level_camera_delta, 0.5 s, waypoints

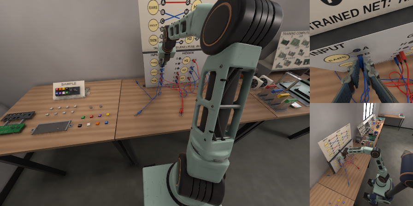R 54 362 721, -9 82 56, 99 1 14, 13. Base. Head -7 47. Camera 592, 0 73 68, 100 0 0

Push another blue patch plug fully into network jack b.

R499499506500500501513 B500500500 E500500
